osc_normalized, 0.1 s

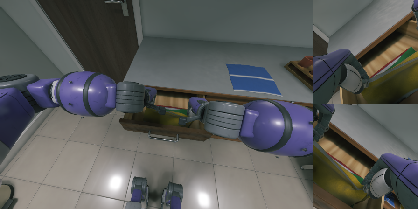R 407 -100 824, 2 0 -100, 100 4 2, 0, tips 10 47 121, 18 55 125, 4 57 126, -13 50 122. L 430 71 825, 1 0 -100, -100 10 -1, 0, tips 14 -48 121, 17 -59 126, 4 -57 125, -13 -51 122. Base. Head 8 56. Camera 177 10 1225, 55 8 -83, 14 -99 0

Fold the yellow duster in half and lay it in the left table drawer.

[-0.004, -0.001, -0.033, 0.000, 0.000, 0.000, 1.00, 0.000, 0.000, 0.000, 0.000, 0.000, 0.000, 0.000, 0.000, 0.000, 0.000, 0.000, 0.000, -0.006, -0.001, -0.028, 0.000, 0.000, 0.000, 1.00, 0.000, 0.000, 0.000, 0.000, 0.000, 0.000, 0.000, 0.000, 0.000, 0.000, 0.000, 0.000, 0.000, 0.000, 0.000, 0.000, 0.000]
